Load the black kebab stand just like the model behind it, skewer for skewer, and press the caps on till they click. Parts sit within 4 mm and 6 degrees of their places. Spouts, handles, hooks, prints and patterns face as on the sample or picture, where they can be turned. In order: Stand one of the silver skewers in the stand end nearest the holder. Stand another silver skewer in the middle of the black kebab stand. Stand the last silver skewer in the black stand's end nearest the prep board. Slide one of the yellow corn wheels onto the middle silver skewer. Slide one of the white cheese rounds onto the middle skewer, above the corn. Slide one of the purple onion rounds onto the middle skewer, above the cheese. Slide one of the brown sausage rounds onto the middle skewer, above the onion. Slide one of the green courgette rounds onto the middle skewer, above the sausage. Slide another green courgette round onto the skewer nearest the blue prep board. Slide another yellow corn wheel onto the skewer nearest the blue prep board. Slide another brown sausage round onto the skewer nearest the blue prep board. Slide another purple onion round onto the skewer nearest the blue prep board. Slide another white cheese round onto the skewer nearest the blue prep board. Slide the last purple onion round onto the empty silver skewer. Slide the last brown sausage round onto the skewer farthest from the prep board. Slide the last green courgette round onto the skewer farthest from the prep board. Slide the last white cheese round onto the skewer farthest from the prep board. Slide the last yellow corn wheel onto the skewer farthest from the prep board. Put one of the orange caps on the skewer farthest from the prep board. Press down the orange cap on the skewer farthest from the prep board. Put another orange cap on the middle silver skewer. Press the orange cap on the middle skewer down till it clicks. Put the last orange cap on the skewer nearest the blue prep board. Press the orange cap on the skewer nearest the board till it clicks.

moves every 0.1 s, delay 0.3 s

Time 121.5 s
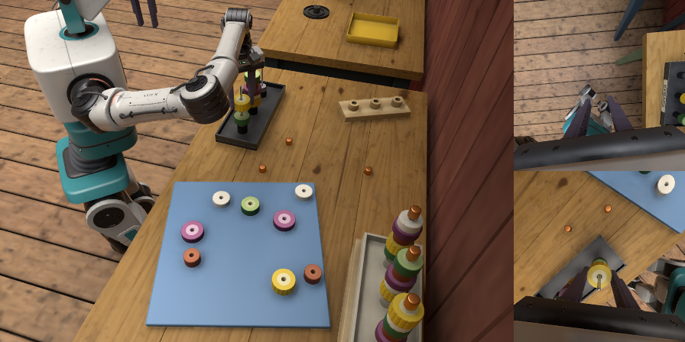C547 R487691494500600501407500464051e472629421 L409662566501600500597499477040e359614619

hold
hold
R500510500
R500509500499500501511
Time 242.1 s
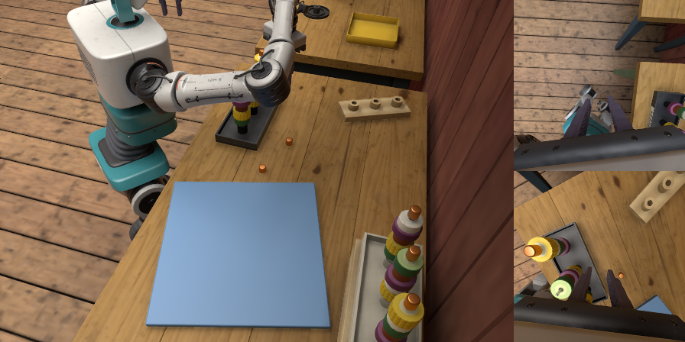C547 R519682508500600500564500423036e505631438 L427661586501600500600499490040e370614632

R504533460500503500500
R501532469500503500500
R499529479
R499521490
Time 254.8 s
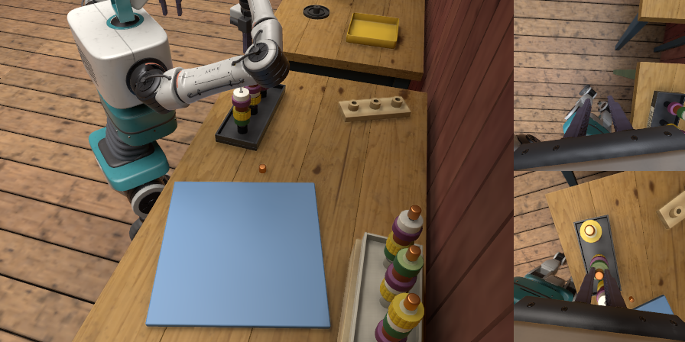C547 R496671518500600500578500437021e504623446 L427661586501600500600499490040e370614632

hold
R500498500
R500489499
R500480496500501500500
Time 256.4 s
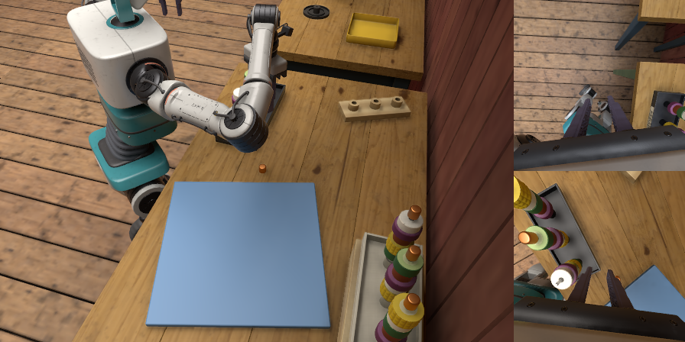C547 R504684479500600500559500419036e492641412 L427661586501600500600499490040e370614632

R498525465500507500500
R493506455500509499500
R492503459500508499500
R494509469499506500500e471518487
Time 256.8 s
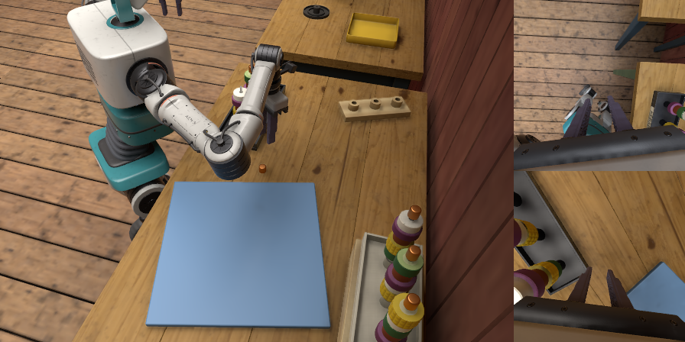C547 R506704469499600500553500415036e483652402 L427662586501600500600499490040e370614632

R497511483
R499510495
R500507499
R500503500500500500500
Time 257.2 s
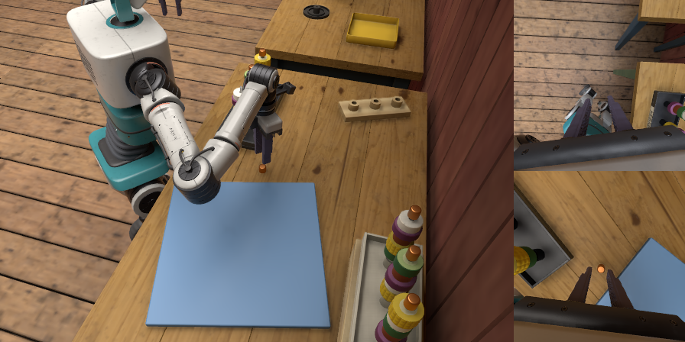C547 R503706453500600500543500410036e466661392 L427661586501600500600499490040e370614632

R500501500
hold
hold
R500509500
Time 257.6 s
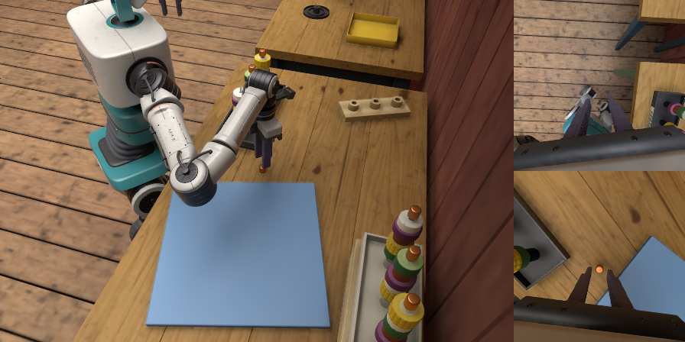C547 R503709453500600500543500410036e464662392 L427662586501600500600499490040e370614632

R500518500
R500521500
R500518500
R500510500
hold
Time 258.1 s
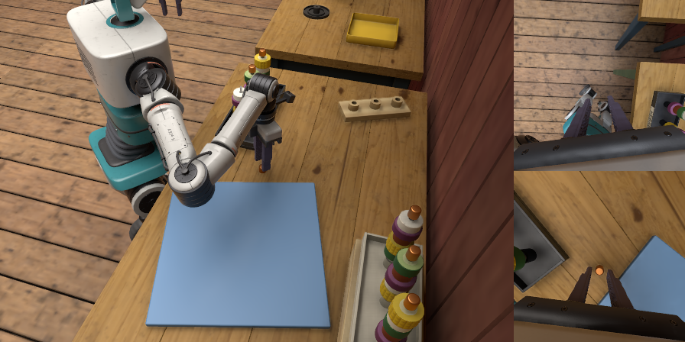C547 R503713453500600500543500410036e463662391 L427662586501600500600499490040e370614632

hold
R501500500500500500464
hold
hold
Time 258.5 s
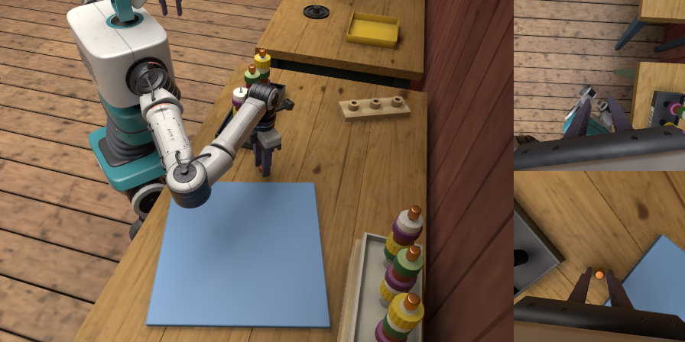C547 R502718453500600500544500410036e462662391 L427661586501600500600499490040e370614632

hold
hold
hold
hold
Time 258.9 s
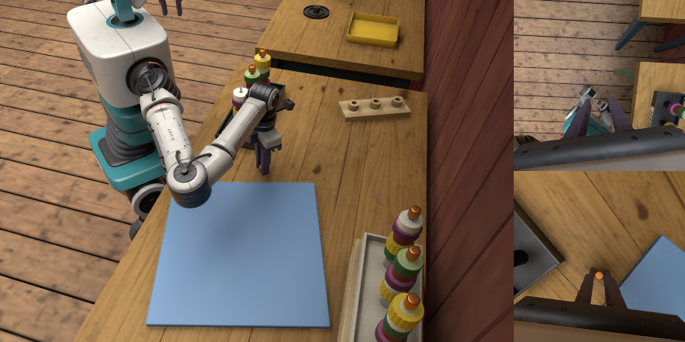C547 R503718453500600500544500410021e462662391 L427662586501600500600499490040e370614632

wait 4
R500499500
R500497500
R500488501
R499479503
R497469511500498500500
R495465522500495500500
R493472536500492500500
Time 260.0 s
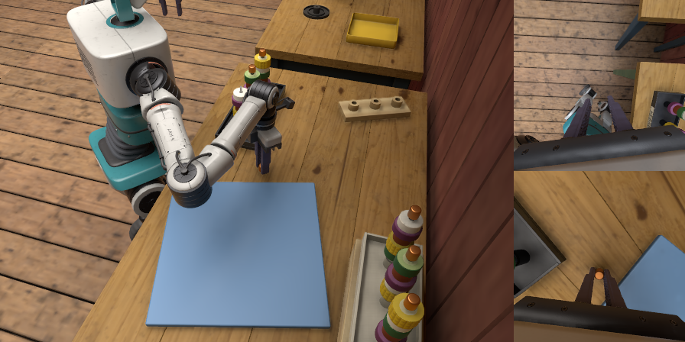C547 R503715453500600500544500410021e462662391 L427661586501600500600499490040e370614632

R491480544500490501500
R492474539500491501500
R494462529501494501500
R495454521501495500500
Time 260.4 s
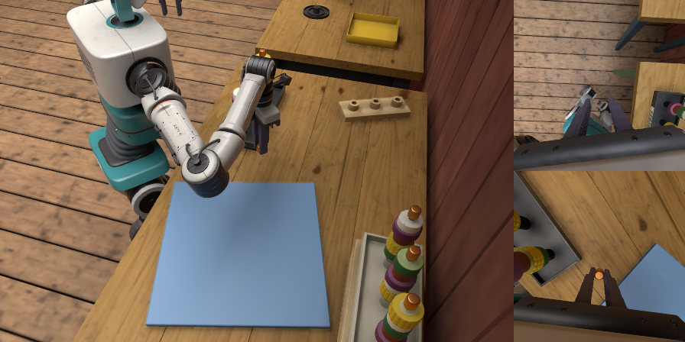C547 R501703460501600500548500412021e473656396 L427661586501600500600499490040e370614632

R496452518500496500500
R496451519500496500500e517470524
R495453521500495501500e514468525
R487461526500493500500e513469528
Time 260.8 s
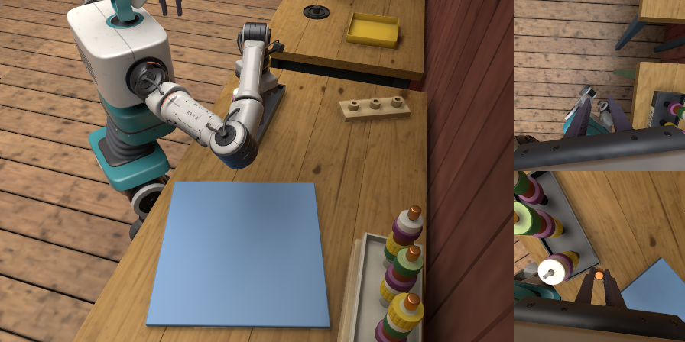C547 R498690475500600500558500419021e488646406 L427662586501600500600499490040e370614632

R480472530500492500500e512471530
R478487526500493500500e508479523
R482500518501494501500
R490507509
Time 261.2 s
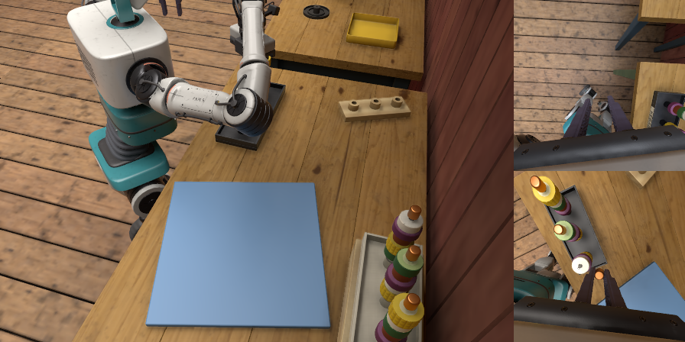C547 R495667485500600500565500424021e495632418 L427662586501600500600499490040e370614632

R497508503
R500506500500500500500
R500504500
hold
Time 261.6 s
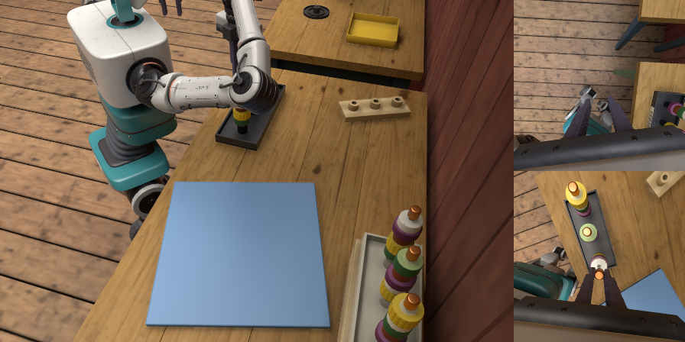C547 R487665494500600500571500430021e497627425 L427662586501600500600499490040e370614632

hold
hold
hold
hold
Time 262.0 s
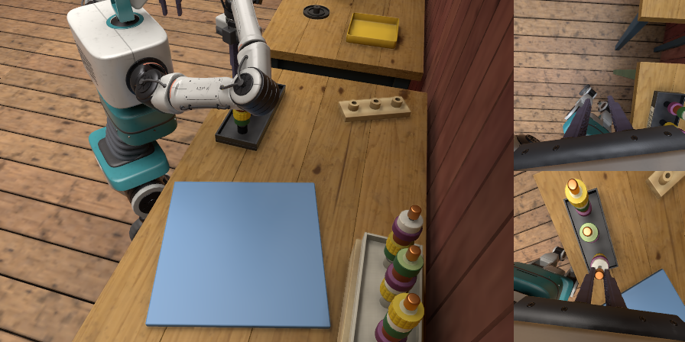C547 R487667494500600500571500430021e497627425 L427661586501600500600499490040e370614632

R500506499
R501511499
R501511500
R500509500
R500508500
R500507500
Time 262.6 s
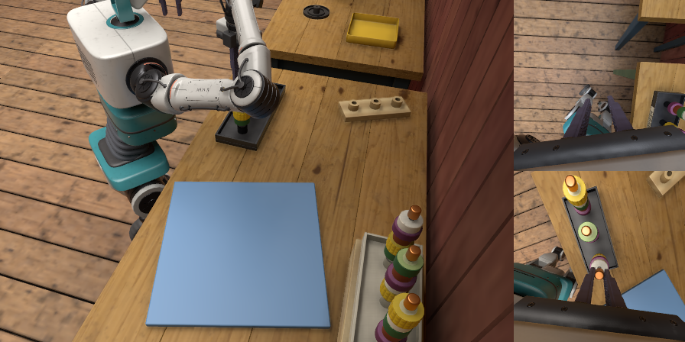C547 R487670494500600500572500430021e497629425 L427661586501600500600499490040e370614632

R500504500
hold
hold
R500500500500500500513
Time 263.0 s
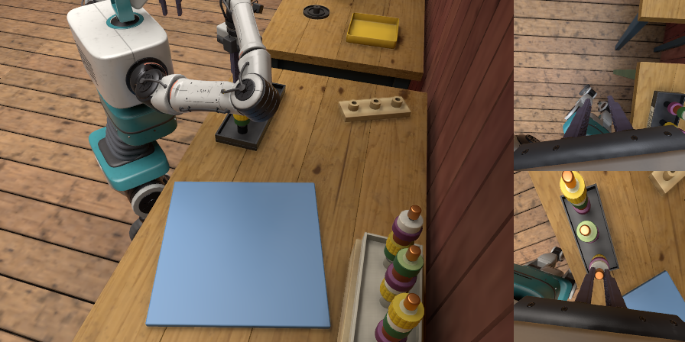C547 R487673494500600500571500430021e498630424 L427661586501600500600499490040e370614632

hold
hold
hold
R500499500
R500494500
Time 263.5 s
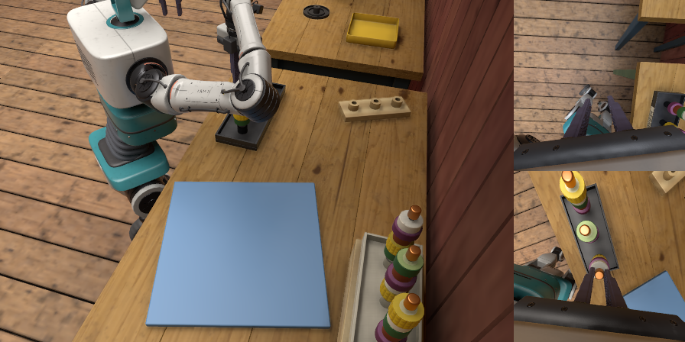C547 R487673494500600500571500430033e498630424 L427661586501600500600499490040e370614632

R500489500
R500488500
R500489500
R500494500
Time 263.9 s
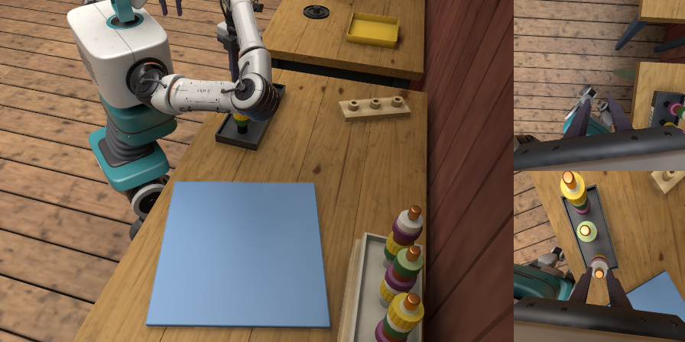C547 R487671494500600500571500430034e498630424 L427661586501600500600499490040e370614632

R500498500
hold
R500500500500500500466
hold
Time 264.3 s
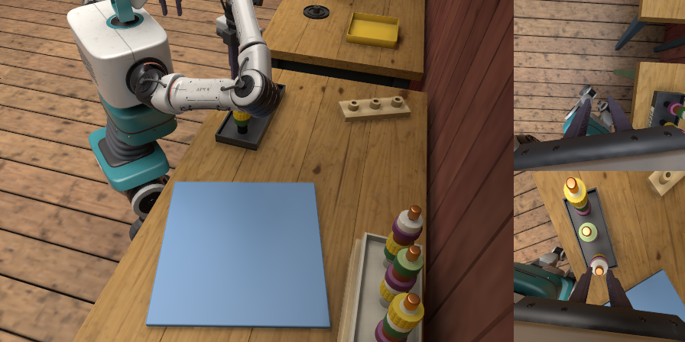C547 R487668494500600500571500430034e498628425 L427661586501600500600499490040e370614632

hold
hold
hold
hold
R500503500
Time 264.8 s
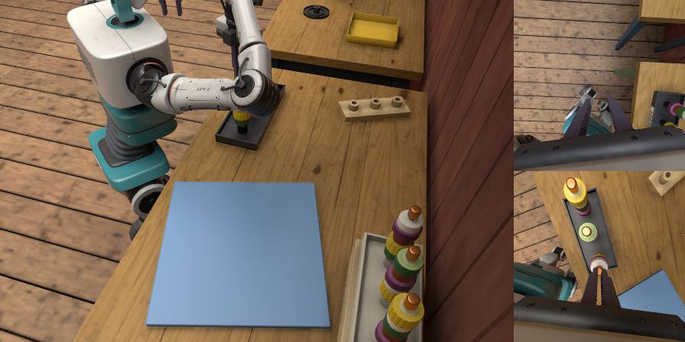C547 R487668494500600500571500430000e498628425 L427661586501600500600499490040e370614632

R500509500e498501497
R500513500
R500514500
R500517499
